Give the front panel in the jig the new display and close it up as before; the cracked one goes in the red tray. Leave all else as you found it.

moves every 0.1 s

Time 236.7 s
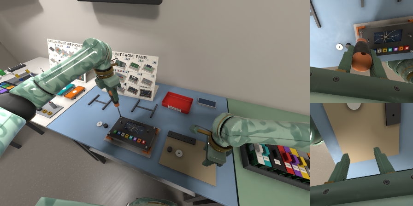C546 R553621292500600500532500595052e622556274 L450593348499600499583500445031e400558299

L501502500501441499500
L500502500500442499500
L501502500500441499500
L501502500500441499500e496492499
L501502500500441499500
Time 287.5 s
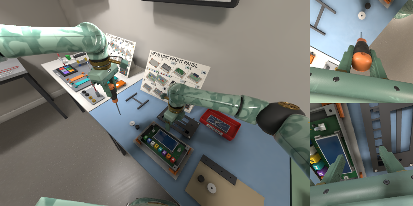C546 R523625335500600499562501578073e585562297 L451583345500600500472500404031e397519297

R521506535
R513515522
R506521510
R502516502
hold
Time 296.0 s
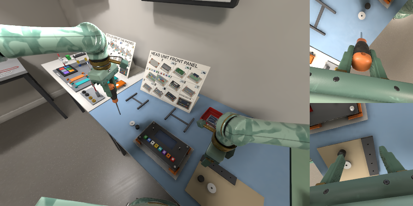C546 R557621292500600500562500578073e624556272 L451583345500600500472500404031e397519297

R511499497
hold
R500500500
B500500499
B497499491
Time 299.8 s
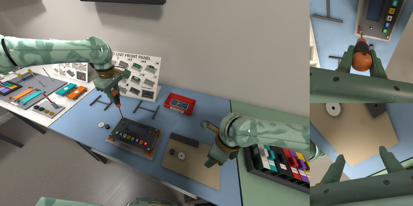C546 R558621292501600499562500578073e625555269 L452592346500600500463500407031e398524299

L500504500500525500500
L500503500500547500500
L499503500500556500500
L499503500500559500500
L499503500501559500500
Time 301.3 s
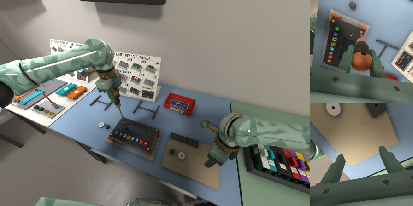C546 R558621292501600499562500578073e625555269 L453593346500600500529500596031e397544300

L500503500501559499500
L500503500501559500500
L500503500500559500500
L500503500500559500500
L500503499500559499500
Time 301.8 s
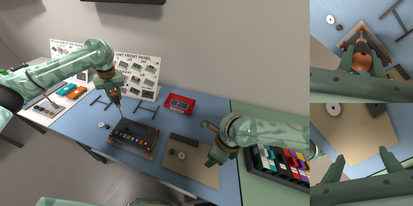C546 R558621292501600499562500578073e625555269 L453593346500600499599500515031e398550300

L499503499500559499500e504520498
L499503499500560500500
L499503499500559500500
L499503499500555500500
L499503499500534500500
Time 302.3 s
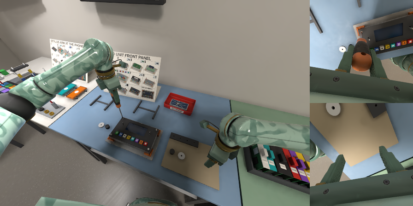C546 R558621292501600499562500578073e625555269 L452593346500600500559500420031e400559299

hold
hold
L500503500499501501500
hold
hold
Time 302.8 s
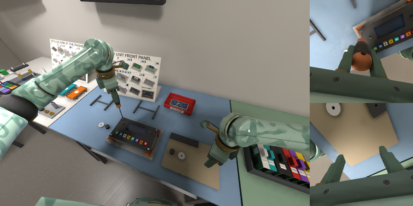C546 R558621292501600499562500578073e625555269 L452593346500600500550500413031e401560299

L500498499500496500500
L500494500500488500500
L501493500499470500500
L501497499500452500500
L500499499500445500500e495488500
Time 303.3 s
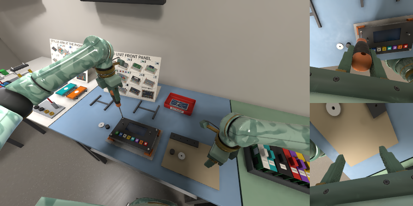C546 R558621292501600499562500578073e625555269 L453591346500600500582500443031e400554300

L500499500500443500500
L500499500500442500500
L500499500500442500500
L500499499500443500500
L500499500500443500500
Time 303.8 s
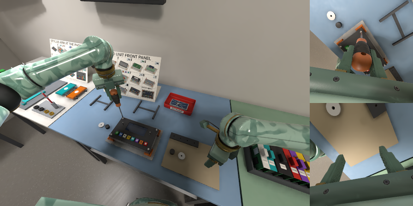C546 R558621292501600499562500578073e625555269 L453591346500600500588500547031e397547300

L501499500500442499500
L500499500500442499500
L500499499499443500500
L500499499499443500500
L500499500500443500500
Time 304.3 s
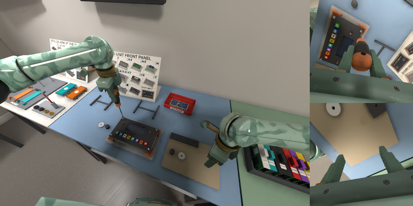C546 R558621292501600499562500578073e625555269 L453591346500600500498500600031e397539300

L500499500500442500500
L500499499500443500500
L500499499500442500500
L500499499499442500500
L499499500499443499500
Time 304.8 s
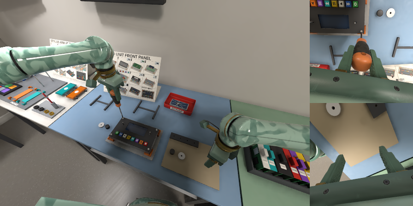C546 R558621292501600499562500578073e625555269 L453591346499600500410499543031e397532300

L499499500500443499500
L500499499500443500500
L501499499500442500500
L501499499500447500500
L500499499500467500500
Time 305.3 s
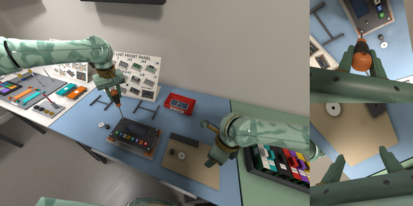C546 R558621292501600499562500578073e625555269 L453591346500600500419500441031e398525299

L499499499500489500500
hold
hold
hold
L500503499
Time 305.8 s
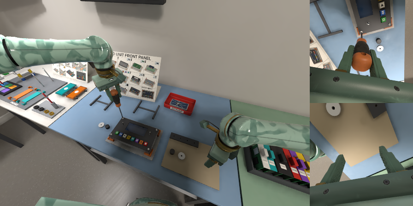C546 R558621292501600499562500578073e625555269 L453591346500600500426500433031e398524299

L499507499500504500500
L499506500500524500500
L499504500500546500500
L500503500500557500500
L500503500500560500500
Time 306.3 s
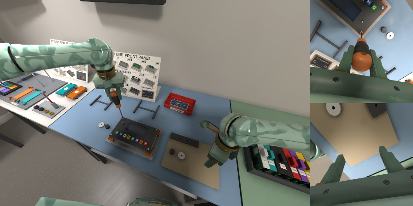C546 R558621292501600499562500578073e625555269 L453593346500600500400500497031e397529300

L499503500500559500500
L499503500501559500500
L500503500501559500500
L500503500501559500500
L500503500501559500500
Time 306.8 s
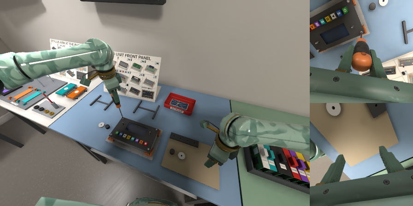C546 R558621292501600499562500578073e625555269 L453593346500600500453500589031e397536300

L500503500501559500500
L500503500500559500500
L500503500500559500500
L500503500501559499500
L500503500501559499500
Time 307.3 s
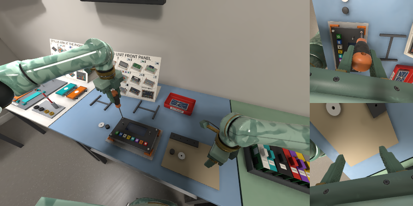C546 R558621292501600499562500578073e625555269 L453593346500600500559500581031e397543300

L500503500500559500500
L500503500500559500500
L500503499500559499500
L499503499500559499500
L499503499500559500500
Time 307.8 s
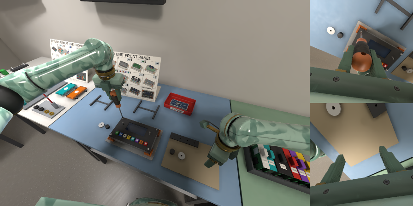C546 R558621292501600499562500578073e625555269 L452593346500600500598500482031e398550300

L500503499500558500500
L500503499500559500500e506519499
L499503499500555500500
L499503500500534500500
L499503500499512500500
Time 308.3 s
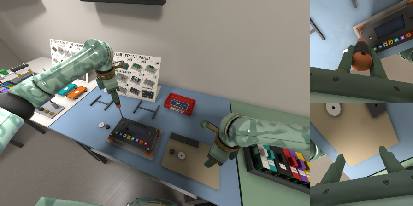C546 R558621292501600499562500578073e625555269 L452593346500600500551500414031e400558299

hold
hold
L500498500500497501500
L501494500500489501500
L501494500500470500500
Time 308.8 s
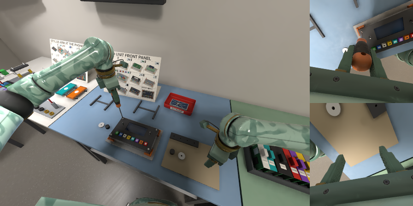C546 R558621292501600499562500578073e625555269 L453592346500600500562500422031e400556299

L500497499500452500500
L500498499500445500500
L500499500500443499500
L500499500500442499500
L500499499500443500500
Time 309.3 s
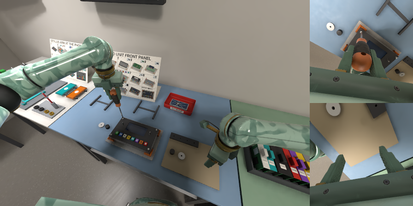C546 R558621292501600499562500578073e625555269 L453592346500600500599500516031e397548299

L501499499500443500500
L501499500500443500500
L500499500499443500500
L499499500499443499500
L499499500500442500500
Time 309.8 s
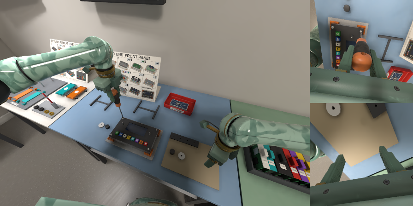C546 R558621292501600499562500578073e625555269 L453592346500600500531500595031e397541300

L500499499500442500500
L501499499500442500500
L500499500500443500500
L499499500500443500500
L499499499499443500500
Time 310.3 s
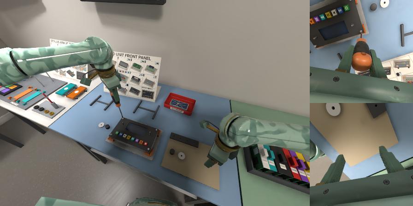C546 R558621292501600499562500578073e625555269 L452592346499600500429499570031e397533299

L500499499499443499500
L500499499500442500500
L500499499500443500500
L500499499500443500500
L500499499500442500500
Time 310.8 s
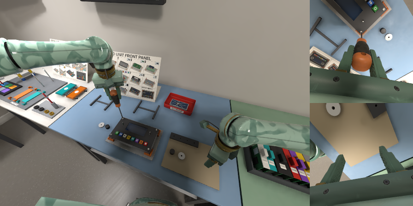C546 R558621292501600499562500578073e625555269 L452592346499600500405499468031e398526299

L500500499500446500500
L500503499500467499500
L500506499500493500500
L499505500500523500500
L500504500500547500500
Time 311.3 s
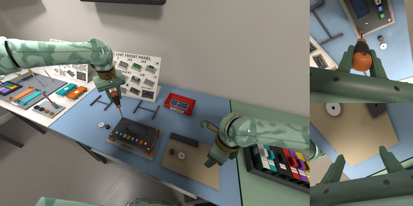C546 R558621292501600499562500578073e625555269 L452593346500600500411500454031e398525300

L500503500500557500500
L499503500500559500500
L499503500501560500500
L499503500501559500500
L500503500501560500500
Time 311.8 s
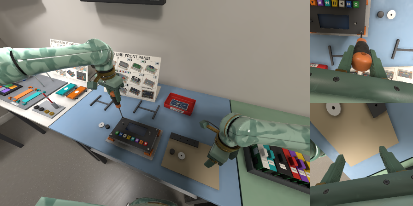C546 R558621292501600499562500578073e625555269 L452593346500600500420500560031e397532300

L500503501500560500500
L500503500501559500500
L500503500501559500500
L499503500501560499500
L500503500501560499500
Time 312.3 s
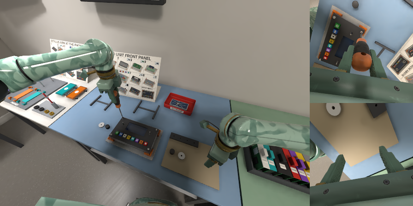C546 R558621292501600499562500578073e625555269 L452593346500600500518500598031e396539300

L500503500501560500500
L500503500501560500500
L500503500500560499500
L500503500500559499500
L500503499501559500500
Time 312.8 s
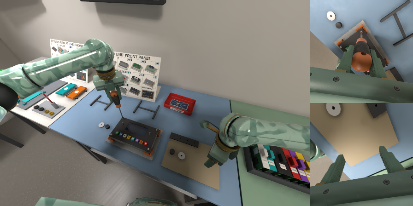C546 R558621292501600499562500578073e625555269 L453593346500600500597500526031e397546300

L500503499501559500500
L499503500500559500500
L499503500500559500500
L499503500500559500500
L499503499500556500500
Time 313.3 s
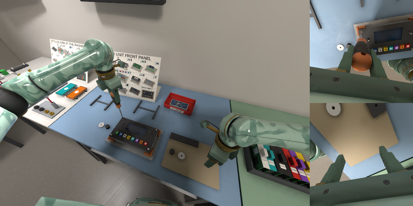C546 R558621292501600499562500578073e625555269 L452593346500600500567500425031e398553299

L499503499500535500500
hold
hold
L500503500499501500500
hold
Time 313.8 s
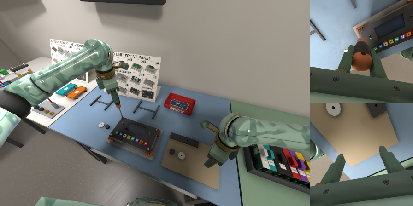C546 R558621292501600499562500578073e625555269 L452593346500600500550500413031e399556299

hold
L500498500500497500500
L501494500500489500500
L501494500500470500500e500492502
L500497500500452500500
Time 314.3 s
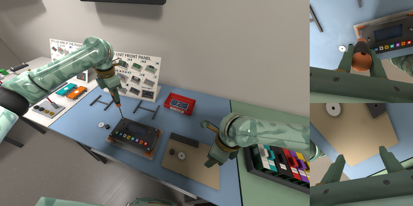C546 R558621292501600499562500578073e625555269 L453592346500600500575500434031e399553300

L500499499499444500500
L500499500500442500500
L500499500500443500500
L500499499500443500500
L500499499500442500500
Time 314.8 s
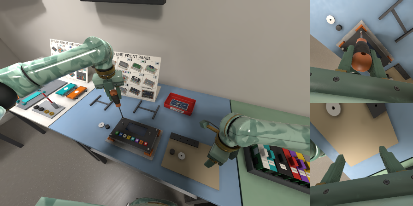C546 R558621292501600499562500578073e625555269 L453592346500600500593500537031e397546300

L500499500500442500500
L500499500500442499500
L500499500500442499500
L500499499499442500500
L500499499499443500500
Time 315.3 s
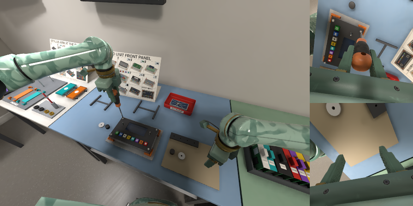C546 R558621292501600499562500578073e626555269 L453592346500600500508500600031e396538299

L500499500500444500500
L500499500500443500500
L500499499500442500500
L500499499499442500500
L500499499499443499500
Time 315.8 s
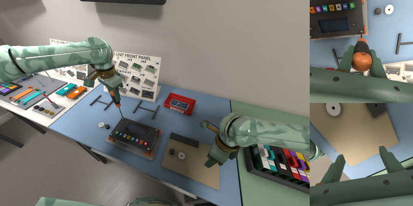C546 R558621292501600499562500578073e625555269 L453592346500600500415500553031e397531299

L499499500500443500500
L499499499500443500500
L500499499500442500500
L500499499500442500500
L500500499500447500500
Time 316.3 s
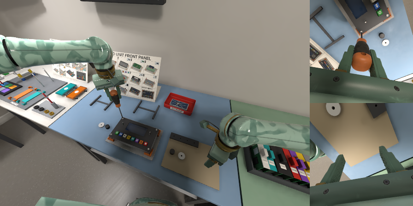C546 R558621292501600499562500578073e625555269 L452592346499600500414500449031e398524299

L500503499500467500500
L500506499500493500500
L500505500500524500500
L499504500500547500500
L499503500500557500500
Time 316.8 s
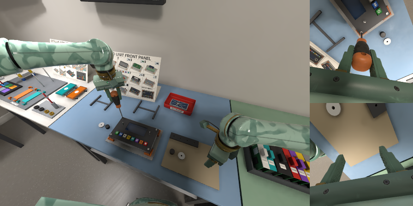C546 R558621292501600499562500578073e625555269 L452593346500600500403500475031e398526300

L499503500500559500500
L500503500500559500500
L500503500501560500500
L500503500501559500500
L499503500501559500500
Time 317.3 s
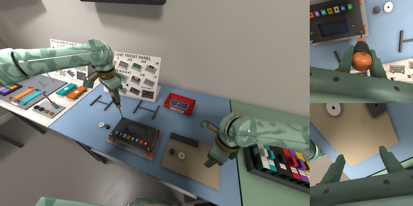C546 R558621292501600499562500578073e625555269 L453593346500600500435500576031e397533300

L499503500500559500500
L500503500501559500500
L500503500501560500500
L500503500501559499500
L499503500500559499500
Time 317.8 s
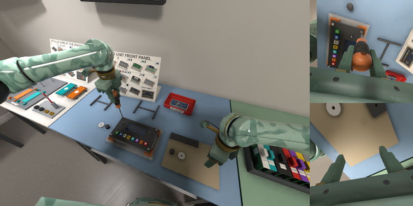C546 R558621292501600499562500578073e625555269 L452593346500600500539500592031e396540300

L500503500500560500500
L500503500501560500500
L500503499501560499500
L499503499500560499500
L499503500500559500500
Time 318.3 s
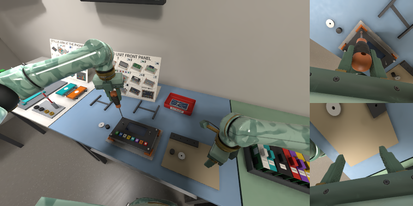C546 R558621292501600499562500578073e626555269 L452593346500600500600500504031e397547299

L499503500500559500500
L499503499500559500500
L499503499500559500500
L499503500500556500500
L499503500499535500500
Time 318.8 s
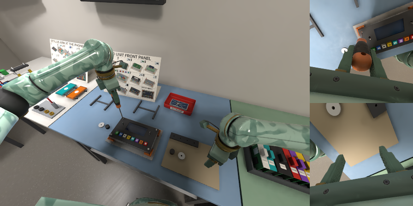C546 R558621292501600499562500578073e625555269 L452593346500600500554500416031e398554299

L499503499500513500500
hold
hold
L500498501499496500500
L501494501499489500500
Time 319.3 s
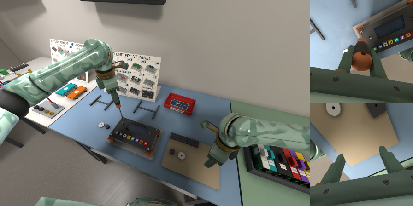C546 R558621292501600499562500578073e625555269 L452593346501600500554499416031e399555299

L501494500500471500500
L500496499500452500500
L500498500500444500500
L500499500500443500500
L500499500500442500500
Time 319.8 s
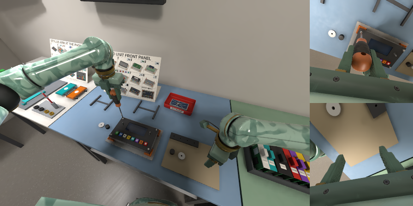C546 R558621292501600499562500578073e625555269 L453592346500600500600500494031e397547299

L501499499499443500500
L500499499499443500500
L500499500500443500500
L500499500500442500500
L500499499500443500500
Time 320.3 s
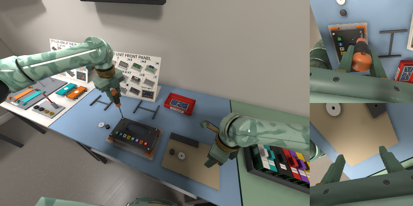C546 R558621292501600499562500578073e625555269 L453592346500600500551500586031e397540300

L500499499500443500500
L500500500500442500500
L500499500500442499500
L500499500500443499500
L500499499499443500500
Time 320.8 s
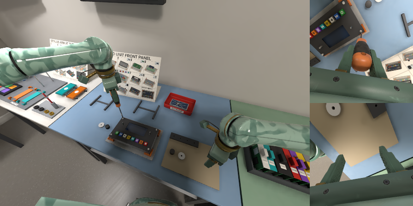C546 R558621292501600499562500578073e626555269 L453592346500600501447500585031e396533299

L500499499499442500500
L500499499500442500500
L499499499500443500500
L499499499500443500500
L500499499500443500500
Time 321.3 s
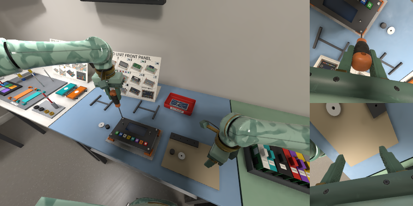C546 R558621292501600499562500578073e626555269 L452592346499600500400499491031e398526299

L501499499500442500500
L500500499500446499500
L499503500500466499500
L500506500500493500500
L500505500500523500500
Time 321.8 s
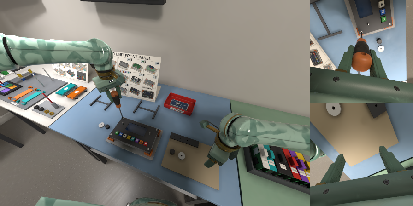C546 R558621292501600499562500578073e625555269 L452593346500600500421500439031e399522299

L500504500500547500500e498510501
L499503500500557500500
L499503500501560500500
L499503500501560500500
L500503500501559500500
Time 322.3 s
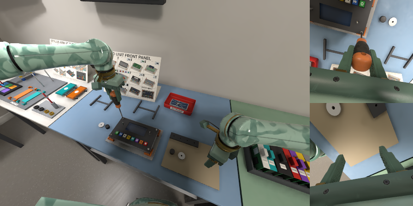C546 R558621292501600499562500578073e625555269 L452593346500600500409500541031e397528300

L500503500501559500500
L500503500501559500500
L499503500501559500500
L499503500501560500500
L500503500501560500500
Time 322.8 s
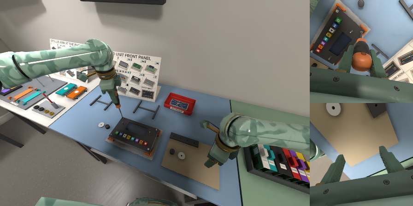C546 R558621292501600499562500578073e625555269 L452593346500600500497500600031e396536300

L500503500501559500500
L500503500500559500500
L499503500500560500500
L499503500501559499500
L499503499501559499500
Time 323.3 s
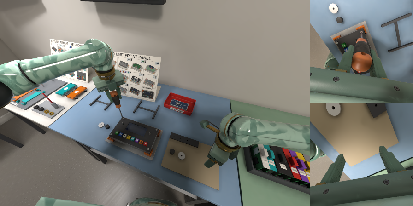C546 R558621292501600499562500578073e625555269 L452593346500600500588500547031e396543300

L500503499500559500500
L500503500500560500500
L499503500500560500500
L499503499500560499500
L499503499500559500500
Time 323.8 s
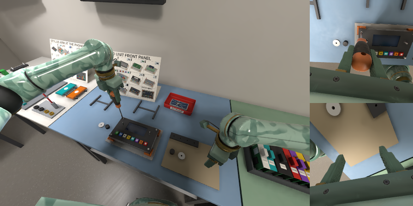C546 R558621292501600499562500578073e626555269 L452593346500600500581500441031e397550299

L499503499500555500500
L499503500500535500500
hold
hold
hold
